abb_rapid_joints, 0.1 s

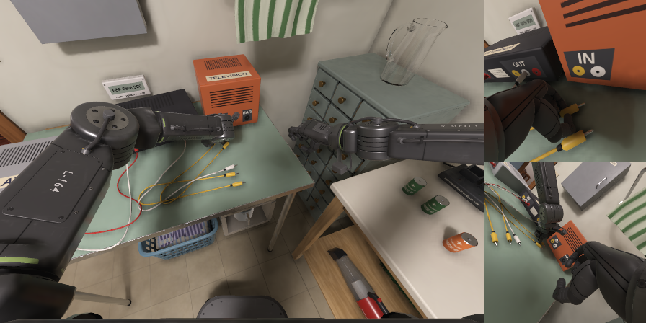R joints 121 59 -140 120 20 -10 69, 521 -161 138, 36 20 -91, 59 70 39, 13, tips 15 21 91, 14 58 91, 5 37 62, -8 34 55, -18 33 50. L joints 89 10 -122 65 59 -64 141, 672 95 -1, 30 -23 -92, -49 -87 6, 3, tips 14 -27 91, 15 -49 92, 5 -37 63, -9 -34 56, -18 -33 50. Torso joints 740. Base. Head 0 50. Camera 129 -1 528, 64 0 -77, 0 -100 0
T_ROB_R: MoveAbsJ [121.3,59.5,-139.9,120.4,19.8,-10.5,69.2], vmax, fine, tool0;
T_ROB_R: g_MoveTo 13.3;
T_ROB_R: Set_thumb [14.5,21.4,90.7];
T_ROB_R: Set_index [14.4,57.6,91.3];
T_ROB_R: Set_middle [4.8,36.9,62.2];
T_ROB_R: Set_ring [-8.0,33.6,55.1];
T_ROB_R: Set_little [-17.8,32.9,49.9];
T_ROB_L: MoveAbsJ [88.8,10.4,-121.8,64.9,58.9,-63.7,141.4], vmax, fine, tool0;
T_ROB_L: g_MoveTo 3.4;
T_ROB_L: Set_thumb [14.3,-26.9,90.6];
T_ROB_L: Set_index [15.2,-48.9,92.2];
T_ROB_L: Set_middle [5.4,-36.8,62.6];
T_ROB_L: Set_ring [-8.6,-33.6,55.7];
T_ROB_L: Set_little [-18.2,-32.7,50.3];
Set_torso [740.3];
Set_base [0.0,0.0,0.0];
Set_head [-0.1,50.0];

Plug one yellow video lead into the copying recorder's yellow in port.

T_ROB_R: Set_thumb [14.8,21.2,90.7];
T_ROB_R: Set_index [14.4,57.5,91.3];
T_ROB_R: Set_middle [4.7,37.0,62.4];
T_ROB_R: Set_ring [-8.1,33.5,54.5];
T_ROB_R: Set_little [-17.5,33.0,49.2];
T_ROB_L: g_MoveTo 0.0;
T_ROB_L: Set_thumb [16.3,-40.9,82.6];
T_ROB_L: Set_index [18.2,-35.9,83.1];
T_ROB_L: Set_middle [5.4,-36.8,59.8];
T_ROB_L: Set_ring [-8.6,-33.6,53.7];
T_ROB_L: Set_little [-17.2,-32.7,48.3];
Set_base [0.1,0.1,0.0];
Set_head [0.0,50.0];
